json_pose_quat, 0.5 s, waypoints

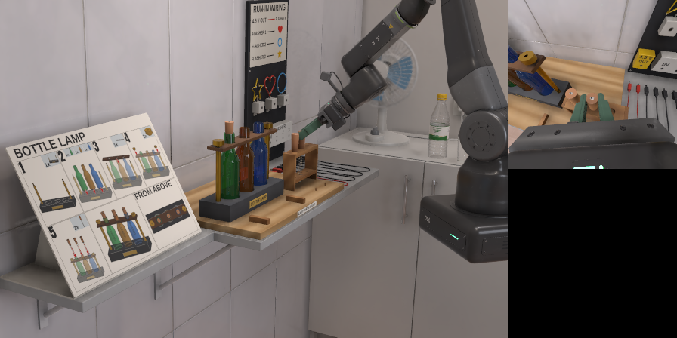R 392 -385 159, 69 -33 -64, -43 -90 0, 19. Camera 1042 1489 586, -26 -93 -26, -97 26 2
{"arm": {"position": [0.392, -0.385, 0.159], "rotation": [0.093, 0.884, -0.200, 0.413], "gripper": 0.019}}

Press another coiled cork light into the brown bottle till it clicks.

{"arm": {"position": [0.392, -0.385, 0.196], "gripper": 0.000}}
